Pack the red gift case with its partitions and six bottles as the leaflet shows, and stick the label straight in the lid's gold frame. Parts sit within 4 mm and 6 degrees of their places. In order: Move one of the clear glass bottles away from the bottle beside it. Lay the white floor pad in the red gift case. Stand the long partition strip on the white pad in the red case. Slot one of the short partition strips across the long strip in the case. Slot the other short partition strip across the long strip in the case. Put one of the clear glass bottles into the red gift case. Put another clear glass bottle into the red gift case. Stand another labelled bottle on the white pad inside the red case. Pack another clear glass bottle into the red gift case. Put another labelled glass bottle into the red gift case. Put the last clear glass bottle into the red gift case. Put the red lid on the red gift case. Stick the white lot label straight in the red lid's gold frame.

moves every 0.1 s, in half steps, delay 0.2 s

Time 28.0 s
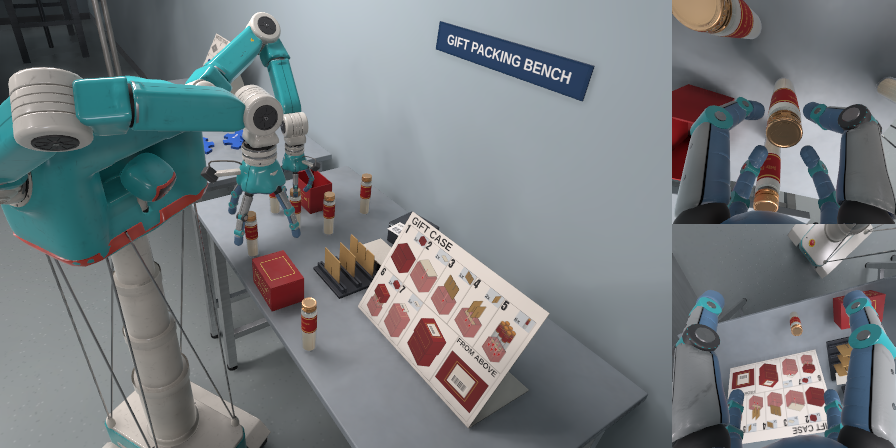C534 R469626436500600500550500587126t500427623i572500623m500572623r428500623e403564407 L474691582500600499508499400051t500532623i533500623m500468623r467500623e448585624

L511438496492504496500t500496499i494500498m500506498r506500498
L525438492489506493500t500501501i502500501m500498501r498500501
L543454484484508489500
L561476476480510485500m500497501
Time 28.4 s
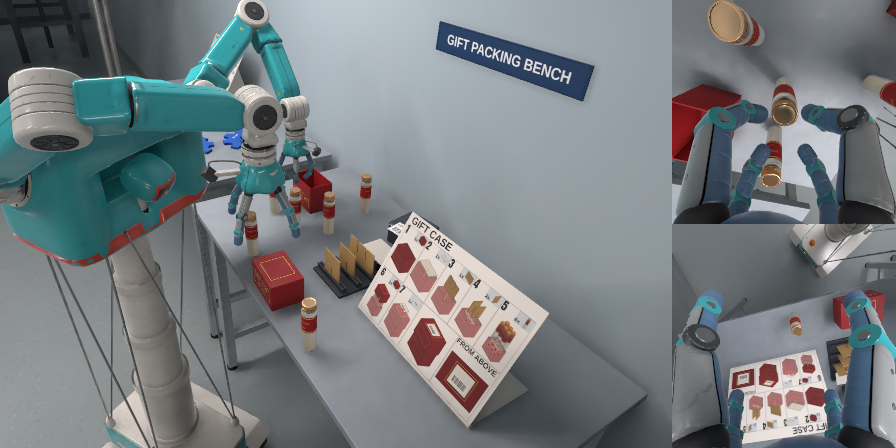C534 R469626436500600500550500587126t500427623i572500623m500572623r428500623e403564407 L477677581503600495505494400043t500529622i527500622m500472622r472500622e439573622

L582498469475512483500
L596512465472514480500i501500500
L601520463472516478500
L601522463474516477500
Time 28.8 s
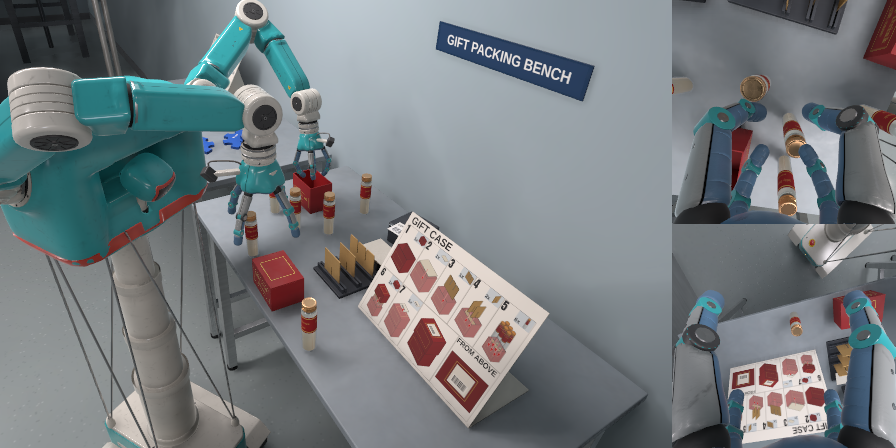C534 R469626436501600500550500587126t500427623i572500623m500572623r428500623e403564407 L494676573514596476495476403048t500531623i530500623m500470623r470500623e443579623

L598524464475514476500
L593530468477512476500
L581540471478510478500
L570550475481510479500
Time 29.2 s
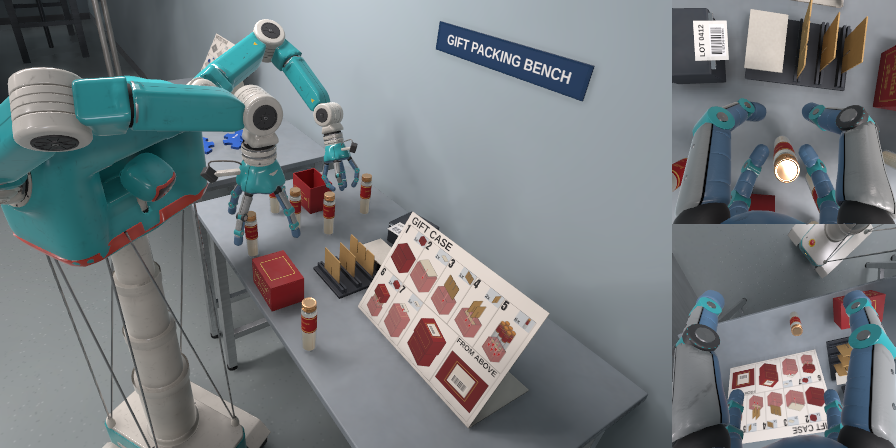C534 R469626436501600500550500587126t500427623i572500623m500572623r428500623e403564407 L516682564525586456479460411048t500531623i531500623m500470623r470500623e455593623

L555560480483508480500
L543570484486506483500
L529576491489506487500
L517574494492504490500
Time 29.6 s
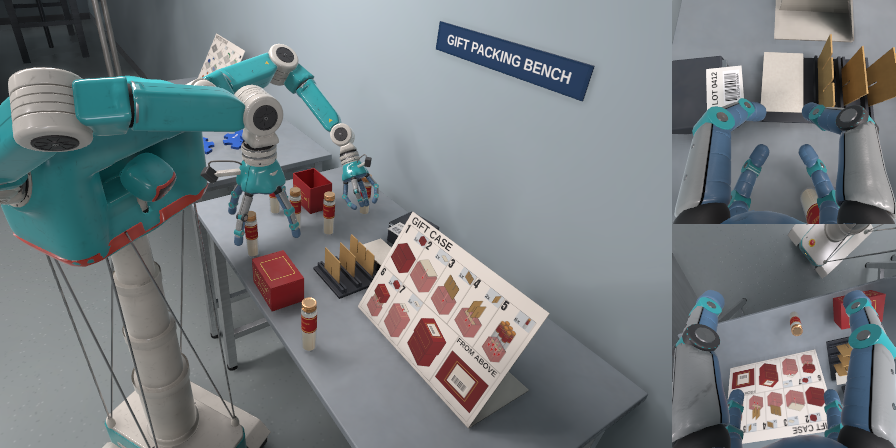C534 R469626436501600500550500587126t500427623i572500623m500572623r428500623e403564407 L528693559532576444469453418048t500531623i531500623m500470623r470500623e461606621

L506558500496502493500e503562491
L500538500496502495500
L498520501
hold
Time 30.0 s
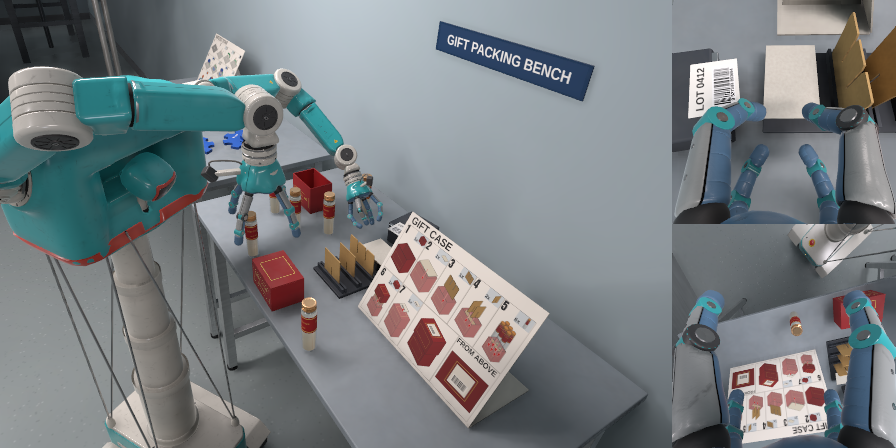C534 R469626436501600500550500587126t500427623i572500623m500572623r428500623e403563407 L532709558535571439463450422048t500531623i531500623m500470623r470500623e463626619

hold
hold
L501508491
L503522482500498500500
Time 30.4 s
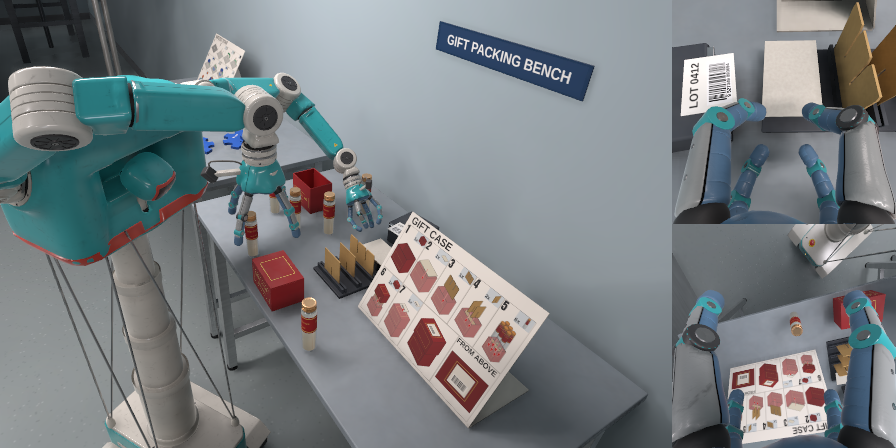C534 R469626436500600500550500587126t500427623i572500623m500572623r428500623e403564407 L532710558535570438463450422048t500531623i531500623m500470623r470500623e463627619

L501530479
L503530478
L505526475
L508520474502498499500
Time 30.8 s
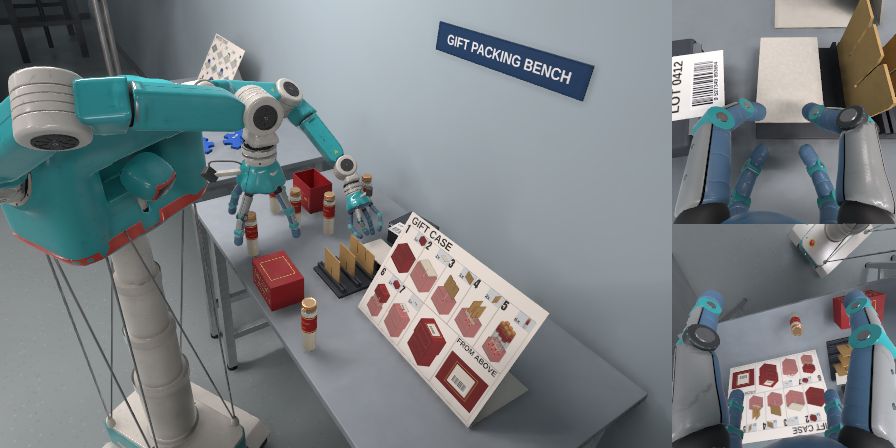C534 R469626436500600500550500587126t500427623i572500623m500572623r428500623e403564407 L532715554536570439464450421048t500531623i531500623m500470623r470500623e464631617

L511510475
L512502477
L508496487
L503496495
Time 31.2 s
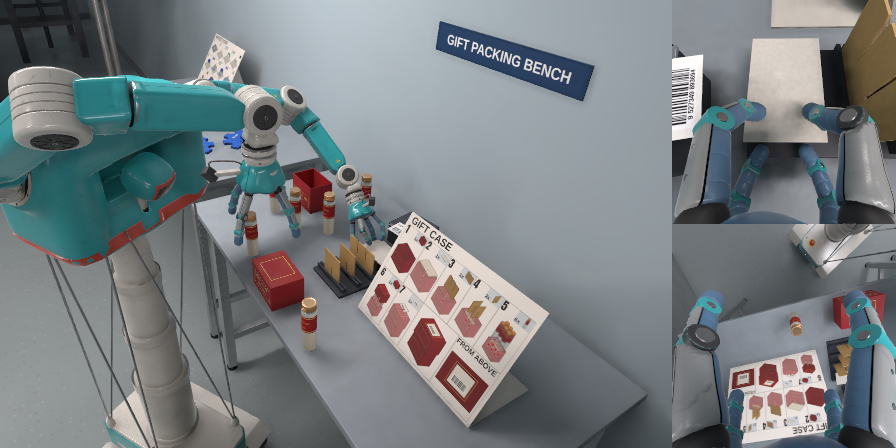C534 R469626436501600500550500587126t500427623i572500623m500572623r428500623e403564407 L535719548536571439464450421048t500531623i531500623m500470623r470500623e467635612

hold
Lt500495500i495500500m500505500r505500500
Lt500494500
Lt500494500i495500500m500505500r506500500
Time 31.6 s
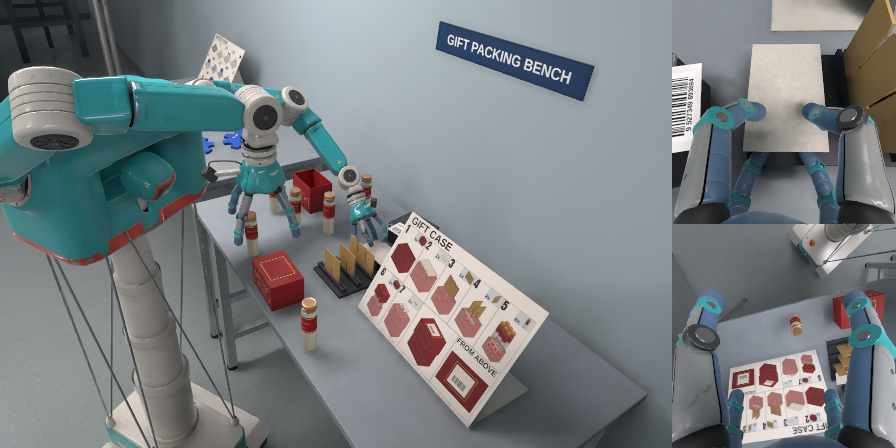C534 R469626436501600500550500587126t500427623i572500623m500572623r428500623e403564407 L535719547536571440464451421046t500530624i530500623m500470623r470500623e469635610

Lt500494500i495500500m500506500r506500500
Lt500494500i495500500m500506500r506500500
Lt500494500i495500500m500506500r506500500
Lt500494500i494500500m500506500r506500500
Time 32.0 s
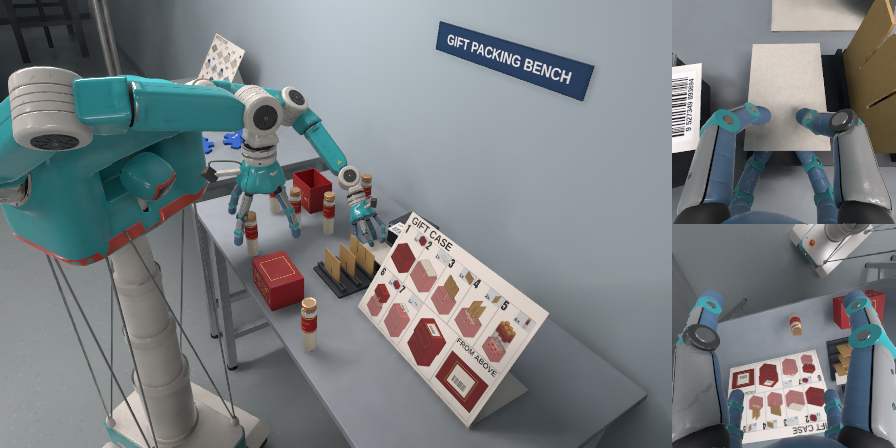C534 R469626436501600500550500587126t500427623i572500623m500572623r428500623e403564407 L535719547536571440464451421031t500522624i524500623m500477623r477500624e469635611

Lt500494500i494500500m500506500r506500500
Lt500494500i494500500m500506500r506500500
Lt500494500i494500500m500506500r506500500
Lt500499499i494500499m500501499r501500499
